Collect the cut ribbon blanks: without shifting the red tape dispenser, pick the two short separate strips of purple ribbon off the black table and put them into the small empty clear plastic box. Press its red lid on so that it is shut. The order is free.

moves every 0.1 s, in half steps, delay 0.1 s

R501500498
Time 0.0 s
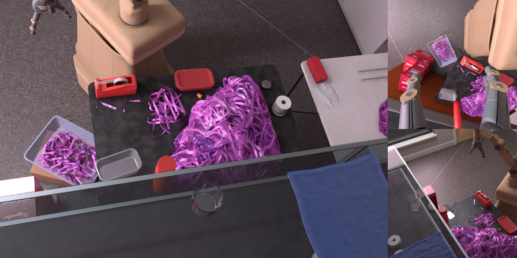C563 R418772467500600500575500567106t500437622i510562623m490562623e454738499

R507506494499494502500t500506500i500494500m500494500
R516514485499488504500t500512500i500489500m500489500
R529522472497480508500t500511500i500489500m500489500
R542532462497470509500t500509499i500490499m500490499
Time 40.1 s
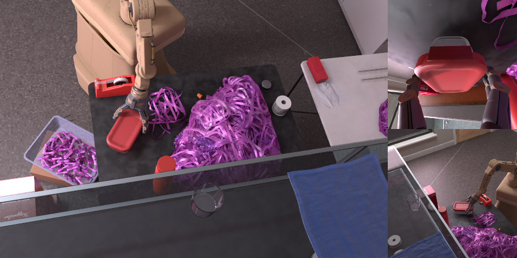C563 R485848419480584449593500464106t500437622i510562623m490562623e491754474

hold
R502500507500504500500t500504500i500496500m500496500
R504500512500506500500t500510500i500490500m500491500
R503500510t500512500i500488500m500488500
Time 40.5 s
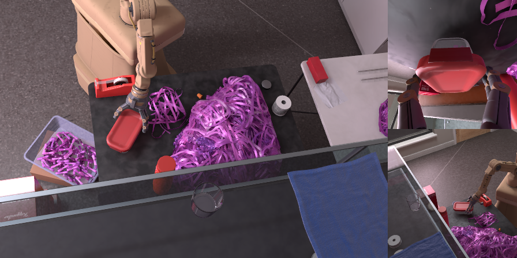C563 R485848421479584450592500461101t500442622i510557623m490557623e491754475

Rt500510500i500488500m500489500
Rt500502500i500499500m500497500
R499500497t500501502i500498501m500499501
R498500493500502500500t500506503i500495502m500496502
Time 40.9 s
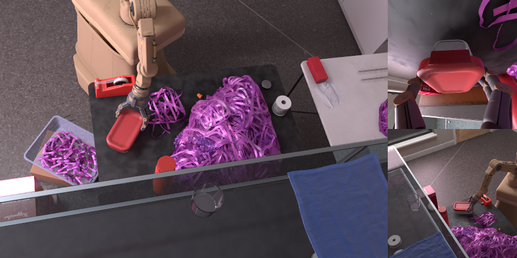C563 R485848421479584450592500461093t500445622i510553623m490552623e492754475

R499500485500506500500
R499502474500510500500t500508501i500493501m500494501
R497502463500512500500
R497500456500514500500
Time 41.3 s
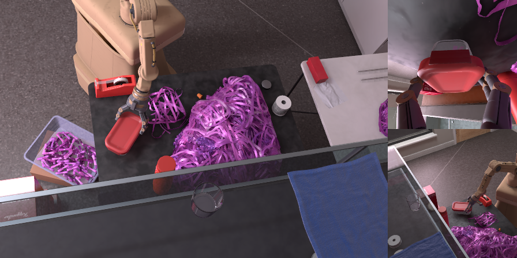C563 R485848416476584451589500455091t500446623i510551623m490552624e492757473

R496500454500516500500
R498500454499516502500
R497502456499516502500
R497502456500514500500
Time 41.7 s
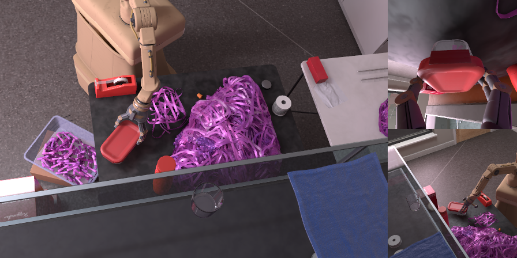C563 R484848406469584455583500444091t500446622i510551623m490551624e493764470

R497500456500514500500
R497500456500514500500
R496500458500514500500
R497500467498510499500
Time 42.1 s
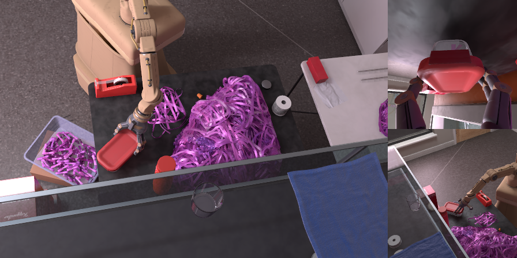C563 R483848397465584460576501435091t500445622i510551623m490551624e493777467

R499500478497506501500
hold
hold
R499500497500500500500
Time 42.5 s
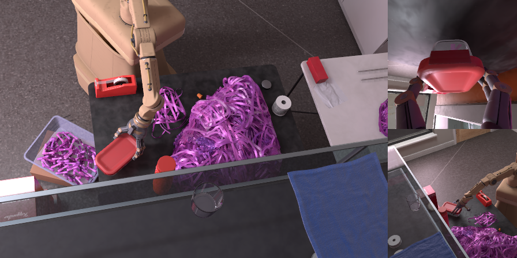C563 R483848395463584460574500433091t500445622i510551623m490551624e493783467

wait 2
Rt500506501i500496500m500496500
Rt500502500i500499500m500499500
Rt500499500i500501500m500501500
Rt500499500m500501500
Rt500498500i500502500m500502500
Rt500498500i500502500m500502500
Rt500495500i500506500m500506500
Rt500493500i500509500m500508500
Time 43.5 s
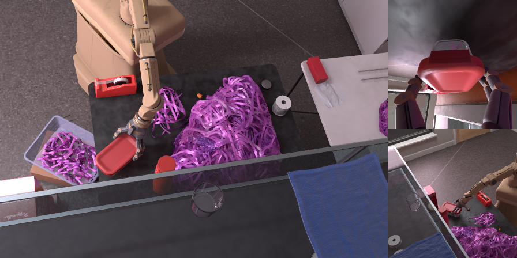C563 R483848394463584460574500433100t500441622i510556623m490556623e493783467

Rt500495500m500507500
hold
hold
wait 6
R500490500
